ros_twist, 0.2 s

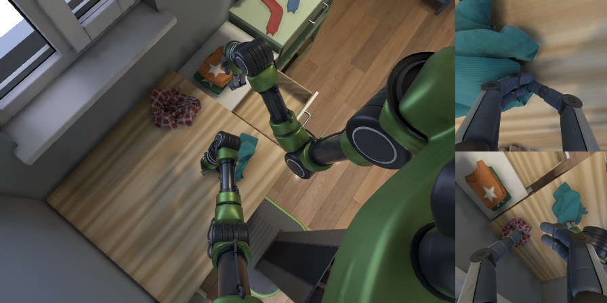R 485 -309 1102, 9 1 -100, -89 45 -8, 30, tips 0 -24 146, 12 23 146, -12 24 146. L 392 -87 777, -1 -3 -100, 30 95 -4, 0, tips 0 3 139, 12 -4 142, -12 -10 143. Base. Camera 210 106 1918, 15 -24 -96, -79 -61 3

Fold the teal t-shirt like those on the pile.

right_twist: {linear: {x: 0.000, y: 0.000, z: 0.000}, angular: {x: 0.00, y: 0.00, z: 0.00}}
right_gripper: {position: 0.031}
right_thumb: {thumb_x: 0.000, thumb_y: 0.000, thumb_z: 0.000}
right_index: {index_x: 0.000, index_y: 0.000, index_z: 0.000}
right_middle: {middle_x: 0.000, middle_y: 0.000, middle_z: 0.000}
left_twist: {linear: {x: -0.002, y: -0.011, z: -0.003}, angular: {x: 0.00, y: 0.00, z: 0.00}}
left_gripper: {position: 0.000}
left_thumb: {thumb_x: 0.000, thumb_y: 0.000, thumb_z: 0.005}
left_index: {index_x: 0.000, index_y: 0.000, index_z: 0.000}
left_middle: {middle_x: 0.000, middle_y: 0.005, middle_z: -0.003}
cmd_vel: {linear: {x: 0.000, y: 0.000}, angular: {z: 0.00}}
